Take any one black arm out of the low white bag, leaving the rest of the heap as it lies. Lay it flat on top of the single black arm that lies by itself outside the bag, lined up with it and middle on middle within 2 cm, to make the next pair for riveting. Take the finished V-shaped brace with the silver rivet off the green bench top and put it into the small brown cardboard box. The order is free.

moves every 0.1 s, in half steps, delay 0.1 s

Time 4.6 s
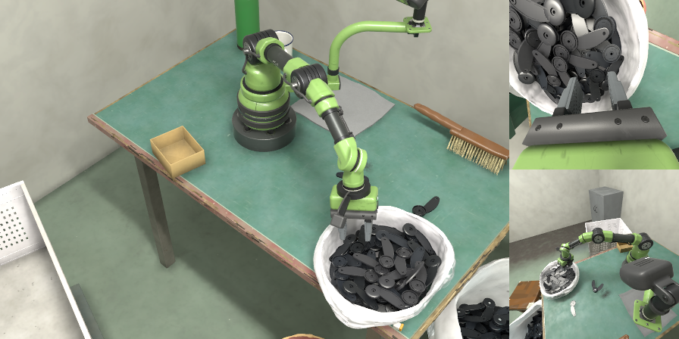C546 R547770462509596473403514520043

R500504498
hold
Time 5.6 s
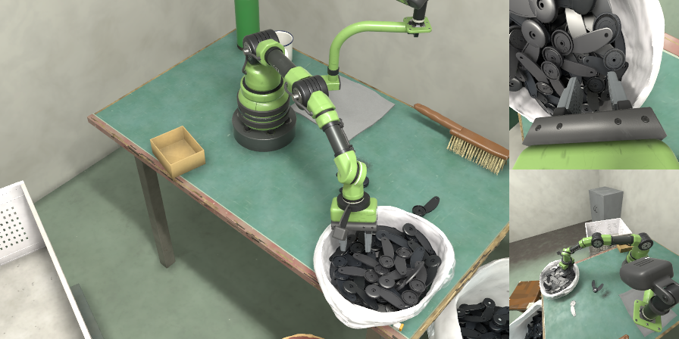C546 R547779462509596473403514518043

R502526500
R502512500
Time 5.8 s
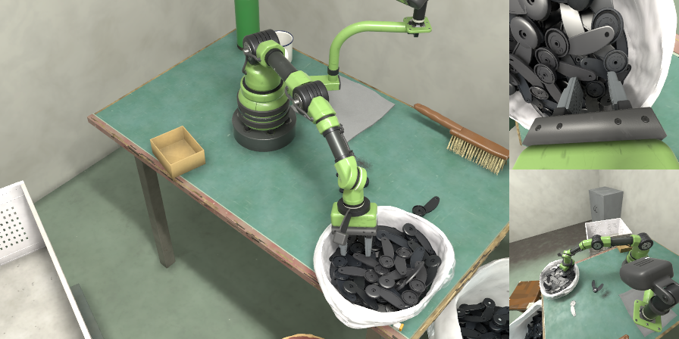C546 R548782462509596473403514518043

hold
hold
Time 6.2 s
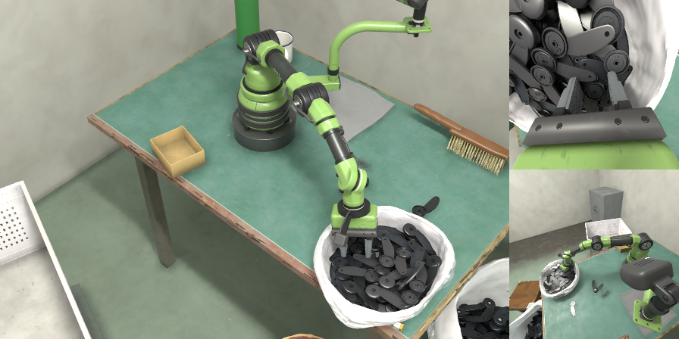C546 R548783462509596473403514518043

R500500500500500500460
R500500500500500500460
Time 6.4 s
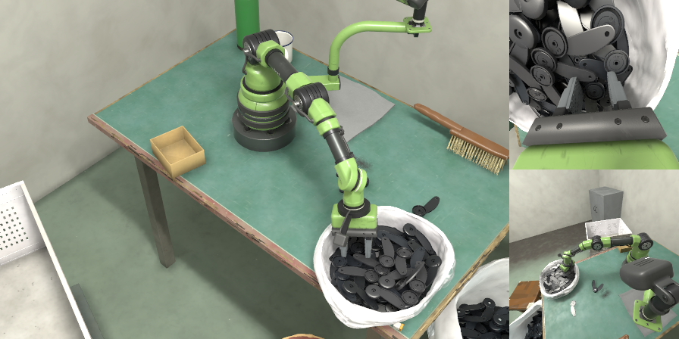C546 R548783462509596473403514518042

R500500500500500500490
R498490500500500500490
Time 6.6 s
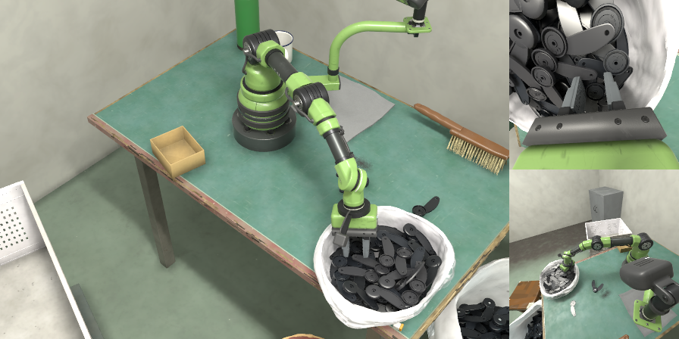C546 R548783462509596473403514518033

R496474499500500500490
R498446502
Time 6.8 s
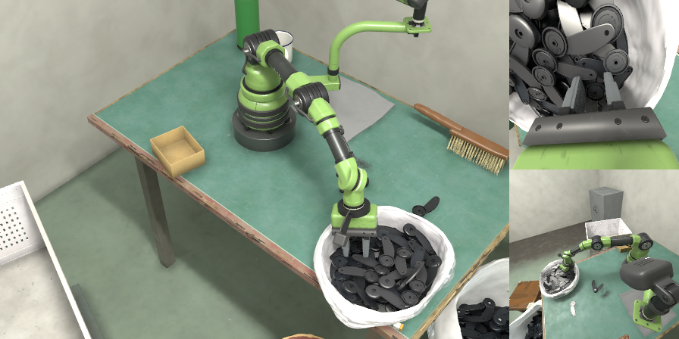C546 R548783462509596473403514518032

R499418504500502500500
R519412518500508500500
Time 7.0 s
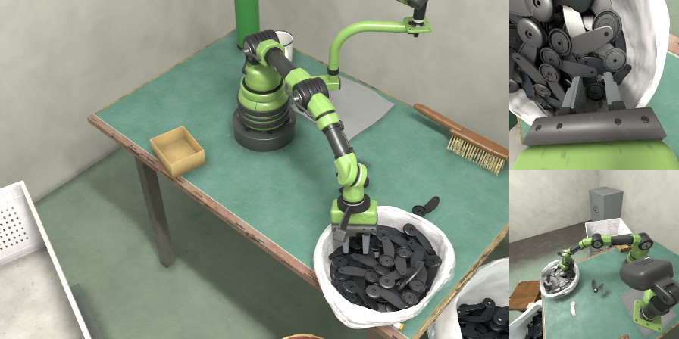C546 R548779462509596473403514518032

R546426539500518500500
R574452563500528498500
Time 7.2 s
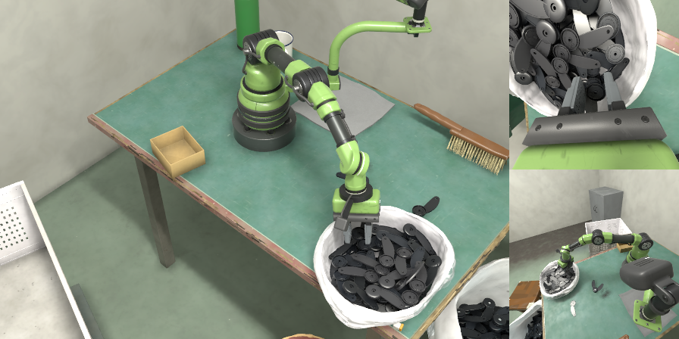C546 R548772462509596472403515519032

R592476576500534498500
R600492584499538496500
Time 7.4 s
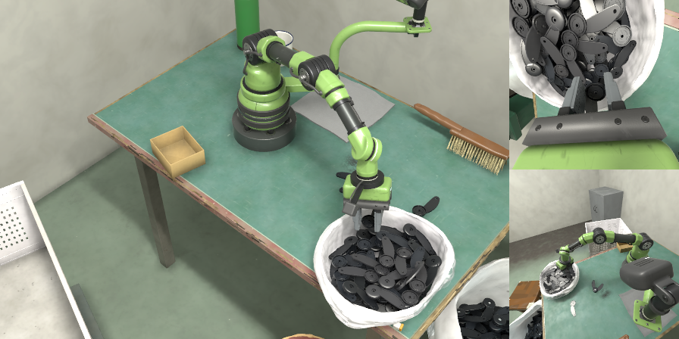C546 R555766468506596471405515529032

R604500586499540496500
R604504586499540496500
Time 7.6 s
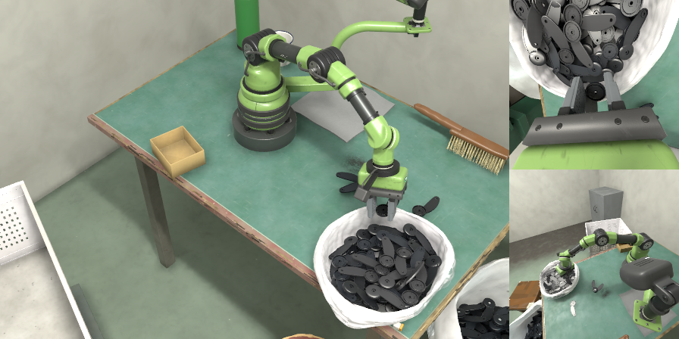C546 R562765474504596471408515536032

R604504586499540496500
R599514581497538495500
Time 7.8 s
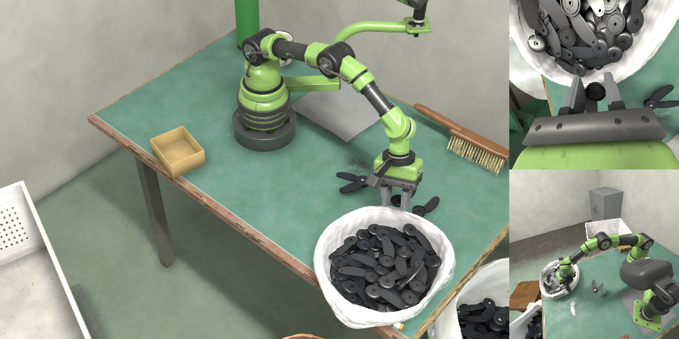C546 R573766483501595470414517549032

R588528571497534495500
R565542555497526495500
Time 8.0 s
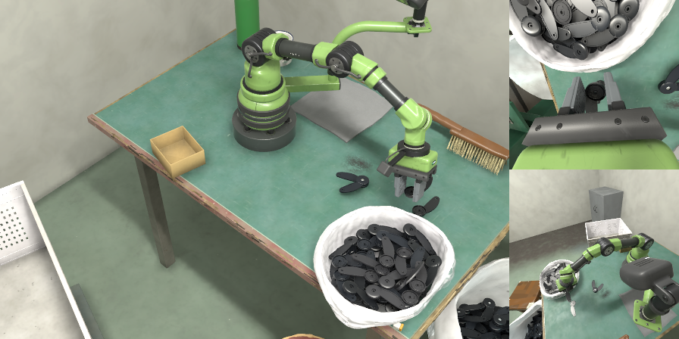C546 R581767490499595469421518558032

R540546534
R517538515
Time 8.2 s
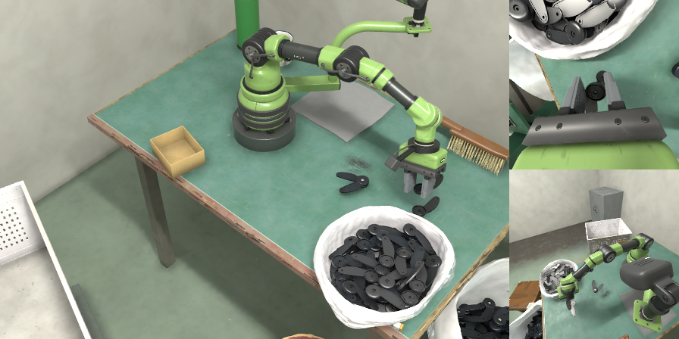C546 R586770494497595468425520564032

hold
R502510500
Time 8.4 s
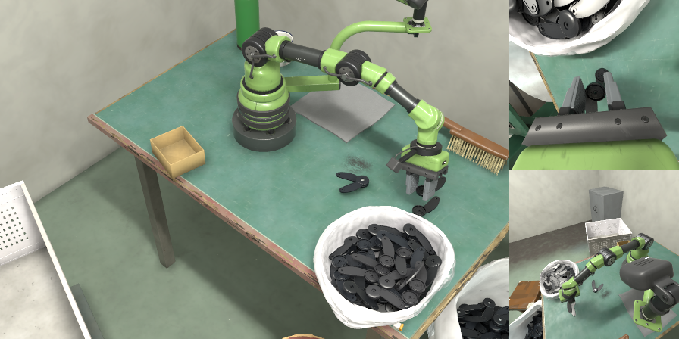C546 R588774495498595468426520565032

hold
hold
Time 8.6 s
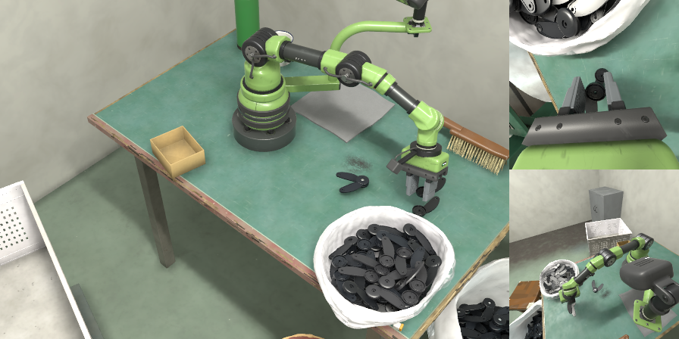C546 R588774495498595468426520565032

hold
R500520498502498502500
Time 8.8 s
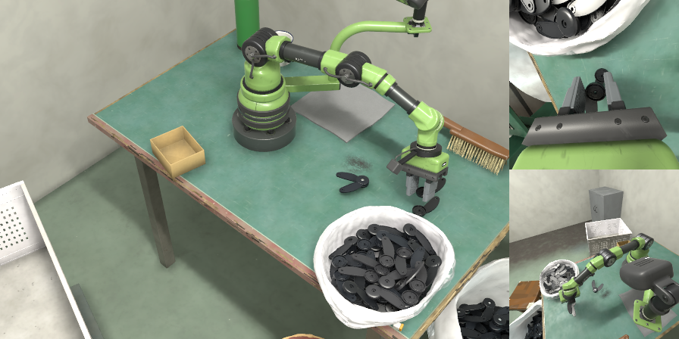C546 R588774495498595468426520565032

R500540498502494502500
R500558498500492502500
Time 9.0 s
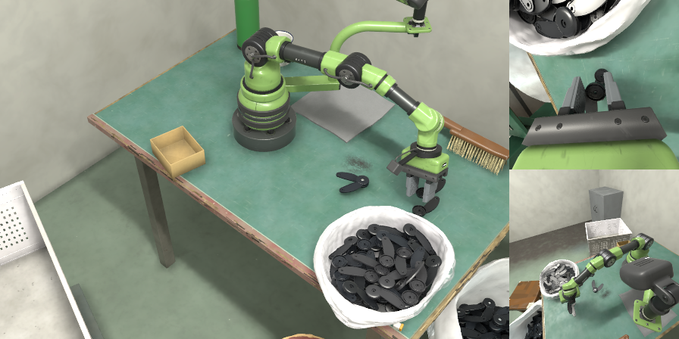C546 R588776495497595468426520564032

R502564498500492500500
R502554498500494500500
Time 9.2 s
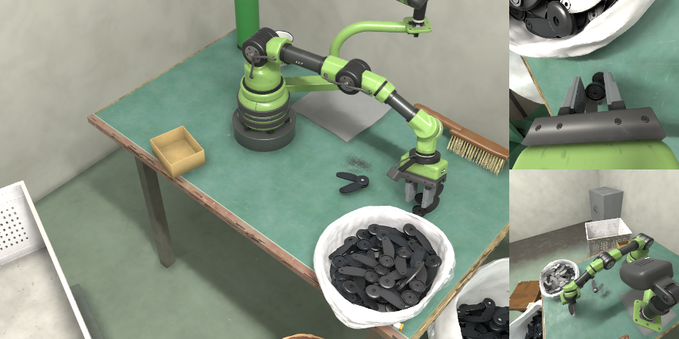C546 R588781495498595468424519562032

R500542500
R500524500
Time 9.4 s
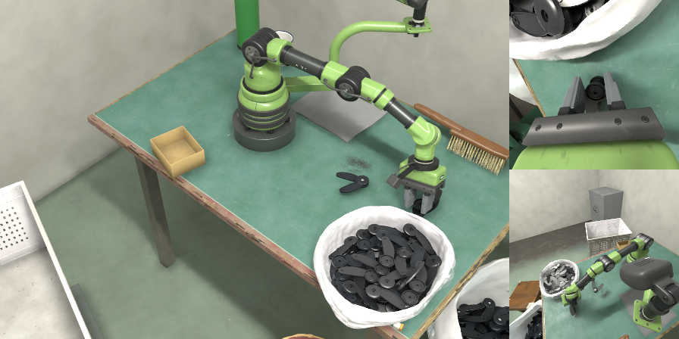C546 R588786495498595468423519561032

hold
hold
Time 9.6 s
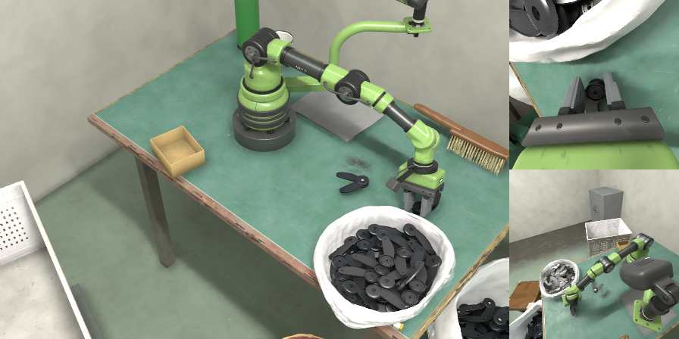C546 R588788495498595468423519561032

hold
hold
R500500500500500500514
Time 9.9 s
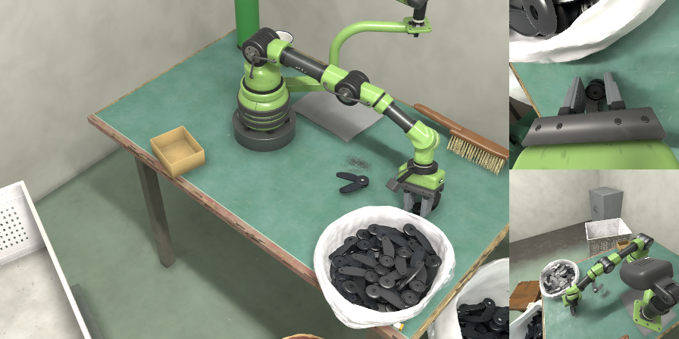C546 R588788495498595468423519561032

hold
hold
